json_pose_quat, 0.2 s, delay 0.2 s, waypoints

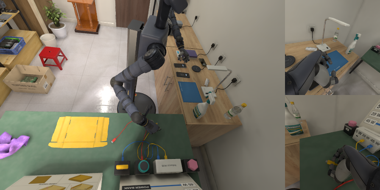R 208 -463 35, 25 47 -85, 88 -47 0, 2, tips 18 34 107, 18 57 109, 7 45 62, -10 43 55, -22 42 50. L 327 180 160, -9 -76 -64, -99 11 0, 13, tips 18 -27 106, 17 -67 107, 6 -44 74, -10 -40 66, -21 -39 60. Base. Camera 86 -864 917, -3 59 -81, 96 23 13
{"right": {"position": [0.208, -0.463, 0.035], "rotation": [0.141, -0.824, -0.496, -0.235], "gripper": 0.002, "thumb": [0.018, 0.034, 0.107], "index": [0.018, 0.057, 0.109], "middle": [0.007, 0.045, 0.062], "ring": [-0.010, 0.043, 0.055], "little": [-0.022, 0.042, 0.050]}, "left": {"position": [0.327, 0.180, 0.160], "rotation": [0.316, 0.604, -0.675, 0.283], "gripper": 0.013, "thumb": [0.018, -0.027, 0.106], "index": [0.017, -0.067, 0.107], "middle": [0.006, -0.044, 0.074], "ring": [-0.010, -0.040, 0.066], "little": [-0.021, -0.039, 0.060]}, "base": [0.000, 0.000, 0.000]}

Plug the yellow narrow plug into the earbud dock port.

{"right": {"position": [0.225, -0.465, 0.042], "rotation": [0.134, -0.849, -0.431, -0.274], "gripper": 0.000, "thumb": [0.018, 0.045, 0.102], "index": [0.020, 0.046, 0.103], "middle": [0.007, 0.044, 0.063], "ring": [-0.010, 0.044, 0.055]}, "left": {"rotation": [0.315, 0.604, -0.674, 0.283], "gripper": 0.014, "thumb": [0.018, -0.026, 0.107], "middle": [0.006, -0.044, 0.075], "ring": [-0.010, -0.041, 0.065], "little": [-0.021, -0.039, 0.059]}, "base": [0.001, 0.000, -0.001]}
